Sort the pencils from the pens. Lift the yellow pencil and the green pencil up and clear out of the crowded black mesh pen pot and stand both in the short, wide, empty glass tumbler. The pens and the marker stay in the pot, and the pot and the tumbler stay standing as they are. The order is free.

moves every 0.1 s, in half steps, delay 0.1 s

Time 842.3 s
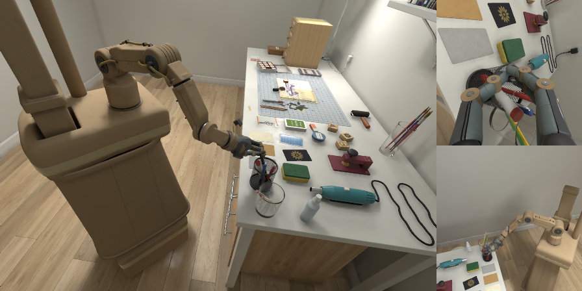C542 R544621380581554523559427466000t500492622i510503622m490510624e468552388

R519488496516522516500
R518490498516522516500
R519492496514522516500
R517494496513520513500
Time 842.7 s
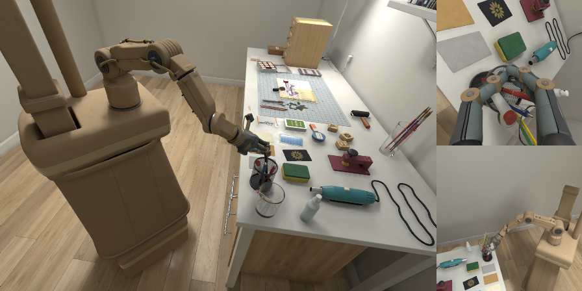C542 R548619379577561518560440448000t500492622i510503622m490510624e469550391

R514494497511520513500
R514496497509520513500
R514496497509518511500
R514496497507518511500
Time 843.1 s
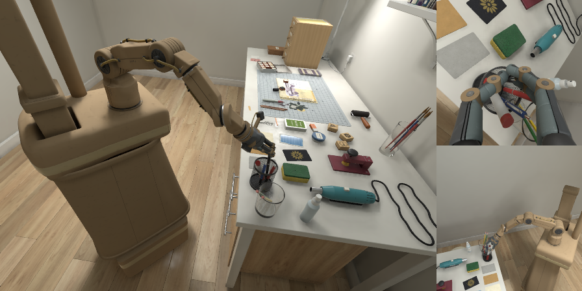C542 R551618378573568512557450435000t500492622i510503622m490510624e471550393

R512498497505518511500
R512498499505518509500
R512498499505516509500
R512500499505514509500
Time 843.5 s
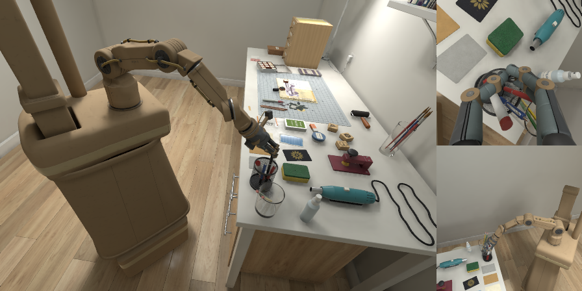C542 R554618377568573505551458425000t500492622i510503622m490510624e473552396

R512500499505516509500
R512500499503518508500
R512500499501516508500
R510502499501514506500
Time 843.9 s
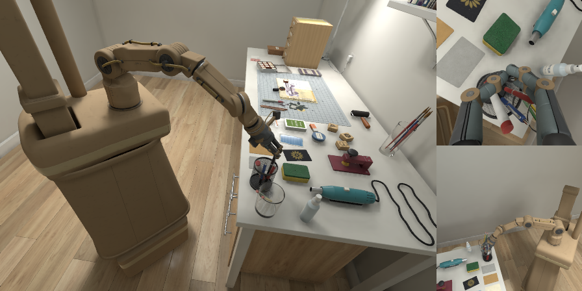C542 R556618377564577500545462419000t500492622i510503622m490510624e474554397

R506504499502510504500
R504502500502506502500
R502500500
hold
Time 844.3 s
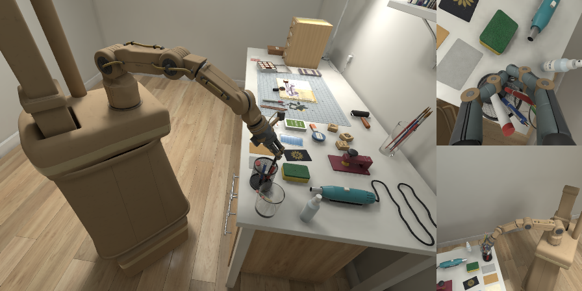C542 R557618376562579496540465416000t500492622i510503622m490510624e475557398

hold
R502502500498504502500
R504502500498510504500
R504502502498514504500
R506502503498516504500
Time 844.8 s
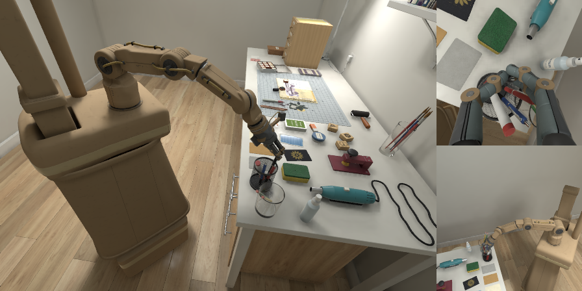C542 R557618376561579494538464414000t500492622i510503622m490510624e476558399

R506504501498514504500
R502506500498508504500
R500504502498504502500
hold
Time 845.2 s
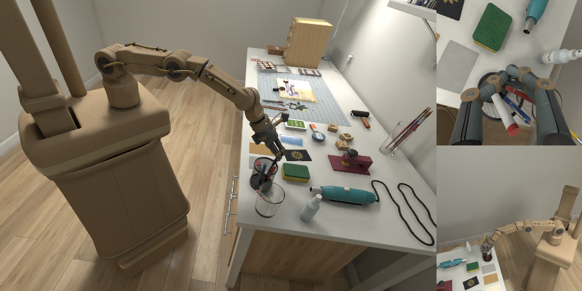C542 R558619376557581487530464412000t500492622i510503622m490510624e477560401

hold
R502500500498500500500
R502498502
R500498502496498498500
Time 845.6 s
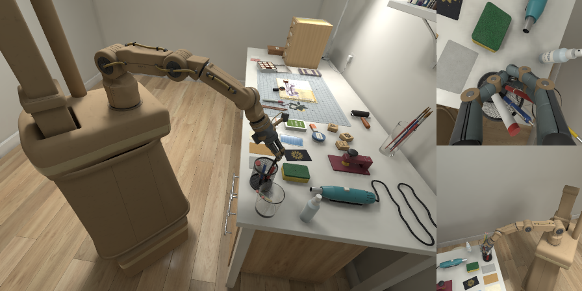C542 R558619376557581485530463412000t500492622i510503622m490510624e477560402

hold
R500502502496500500500
R502504502496500500500
R502504502t500504499m500492497
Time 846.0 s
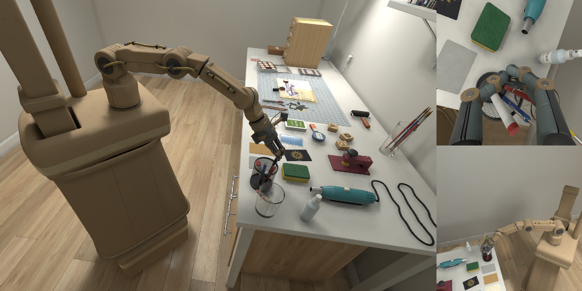C542 R558619376558580483530460413000t500492622i510503622m490510624e477558402

hold
hold
hold
Rt500502499m500496499
Rt500500499m500499500
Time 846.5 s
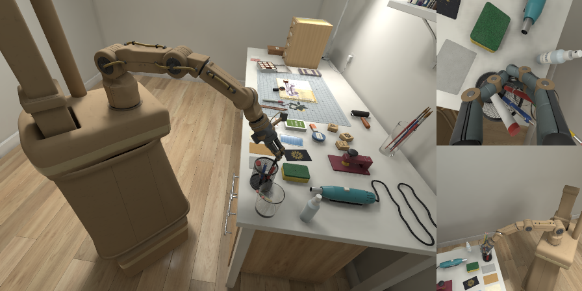C542 R558619376559579483530459414000t500492622i510503622m490510624e477558402

Rt500499500i500501500m500501500
Rt500498500i500502500m500502500
Rt500497500i500503500
Rt500497500i500504500m500503499
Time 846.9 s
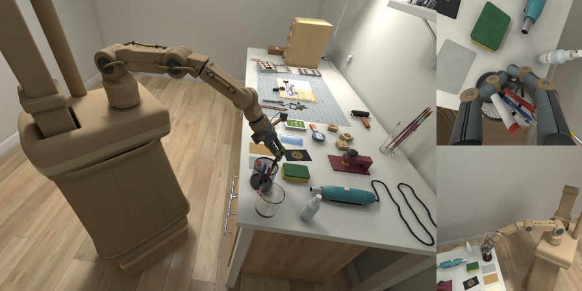C542 R558620376558579483530459414003t500491622i510504622m490512624e477558402

Rt500493500i500510501m500507499
Ri500510501m500505499
Rt500495500m500502500
hold
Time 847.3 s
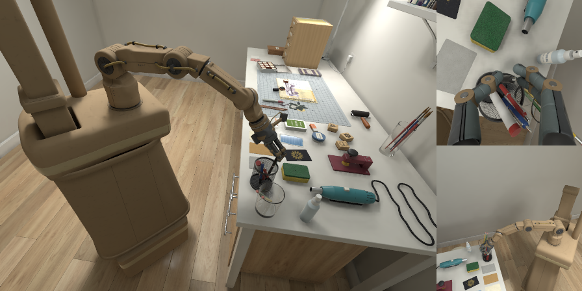C542 R558620376558579483530460414017t500484622i510514623m490517623e477558402

hold
Ri500501500
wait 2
R500484502t500498500i500503500m500502500
R500466504
R493456507t500498500m500502500
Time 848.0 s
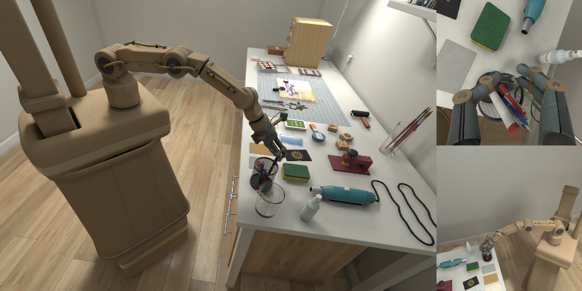C542 R558617376558579483530460414020t500482622i510517623m490517623e477555403

R485454510t500497500i500503500m500503500
R472450517t500493500i500507500m500507500
R457450526500500502500
R438452534501500508500
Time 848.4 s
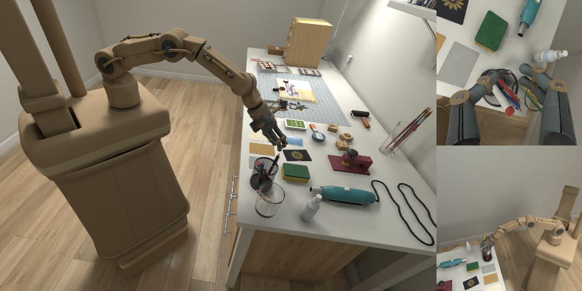C542 R554608379559579483530459414027t500479622i510520623m490520623e474545404

R426452539505500515500
R417456542506500519500
R415462539506500519500
R430468531505500515500
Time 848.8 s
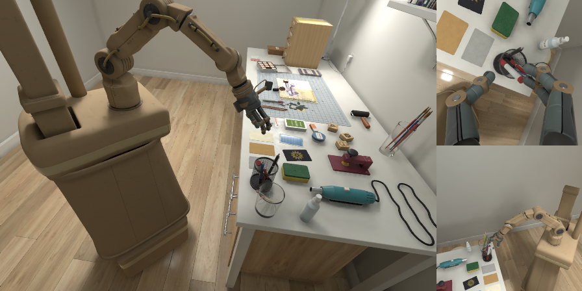C542 R539598387552584485533464413036t500474622i510525623m490525623e463527409

R450476521503500510500
R473488511
hold
hold
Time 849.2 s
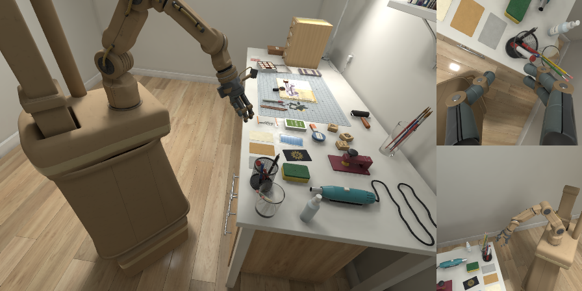C542 R526592392546588487535468412036t500474622i510525623m490525623e454519412

hold
hold
hold
hold
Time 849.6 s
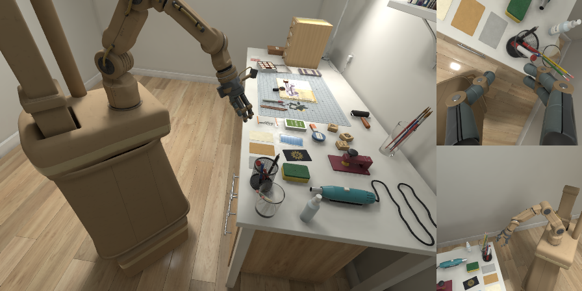C542 R526592392545588487535469412036t500474622i510525623m490525623e454520412

hold
hold
hold
hold
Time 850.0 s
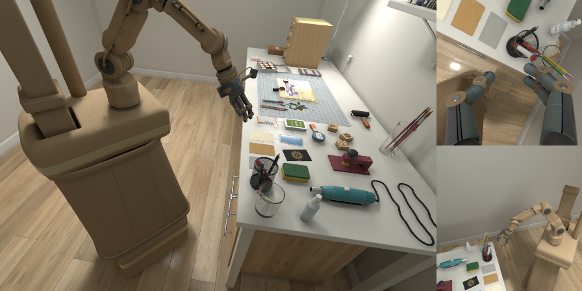C542 R527592392545588487535469412036t500474622i510525623m490525623e454520412

hold
hold
hold
hold
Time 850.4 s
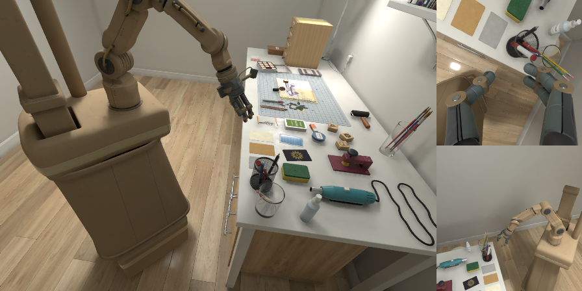C542 R527592392545588487535469412036t500474622i510525623m490525623e454520412

done
